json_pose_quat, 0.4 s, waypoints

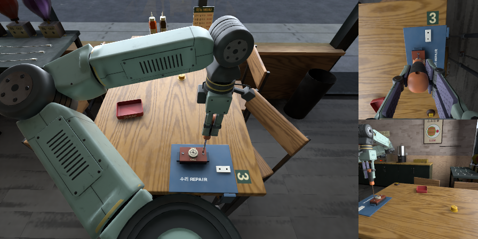R 538 -91 209, 0 0 -100, -100 8 0, 31. Base. Head 0 50. Camera 233 0 598, 64 0 -77, 0 -100 0
{"arm": {"position": [0.538, -0.091, 0.209], "rotation": [0.001, 0.678, -0.735, 0.000], "gripper": 0.031}, "base": [0.000, 0.000, 0.000], "head": [0.001, 0.872]}

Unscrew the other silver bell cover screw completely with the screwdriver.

{"arm": {"position": [0.536, -0.090, 0.209], "rotation": [0.001, 0.269, -0.963, 0.000], "gripper": 0.022}}
